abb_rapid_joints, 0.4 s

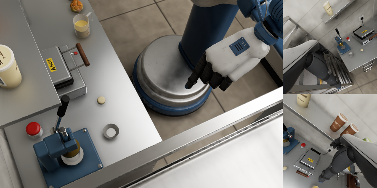R joints 112 12 -78 81 -106 96 -114, 769 85 594, 0 0 -100, 100 0 0, 136, tips 21 -15 175, 30 148 177, 6 149 178, -18 150 173, -40 147 146. L joints -2 85 57 113 93 -107 20, 461 597 589, 0 0 -100, -100 0 0, 97, tips 21 16 175, 22 -143 178, 9 -62 105, -14 -57 94, -31 -55 85. Torso joints 455. Camera 910 888 1390, -26 -36 -90, -89 44 8
T_ROB_R: MoveAbsJ [112.5,12.4,-77.7,80.8,-105.7,96.4,-113.9], vmax, fine, tool0;
T_ROB_R: g_MoveTo 136.3;
T_ROB_R: Set_thumb [21.2,-15.5,175.3];
T_ROB_R: Set_index [29.9,148.4,177.0];
T_ROB_R: Set_middle [5.6,149.1,178.0];
T_ROB_R: Set_ring [-17.8,149.7,172.7];
T_ROB_R: Set_little [-39.9,147.0,145.9];
T_ROB_L: MoveAbsJ [-2.3,85.3,56.7,113.1,93.4,-107.1,20.0], vmax, fine, tool0;
T_ROB_L: g_MoveTo 97.0;
T_ROB_L: Set_thumb [21.4,15.7,175.2];
T_ROB_L: Set_index [21.8,-143.2,177.9];
T_ROB_L: Set_middle [8.7,-61.9,105.3];
T_ROB_L: Set_ring [-14.3,-56.8,93.9];
T_ROB_L: Set_little [-30.6,-55.3,84.9];
Set_torso [455.1];

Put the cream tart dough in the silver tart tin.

T_ROB_R: MoveAbsJ [112.1,12.5,-77.9,81.3,-105.9,96.2,-113.6], vmax, fine, tool0;
T_ROB_L: MoveAbsJ [2.8,81.8,49.7,116.0,88.5,-105.4,24.3], vmax, fine, tool0;
T_ROB_L: g_MoveTo 88.6;
T_ROB_L: Set_thumb [21.4,8.6,176.7];
T_ROB_L: Set_index [21.8,-137.4,178.1];
T_ROB_L: Set_middle [9.1,-61.4,106.1];
T_ROB_L: Set_ring [-13.7,-57.1,93.5];
T_ROB_L: Set_little [-30.3,-55.3,84.7];
Set_torso [460.5];
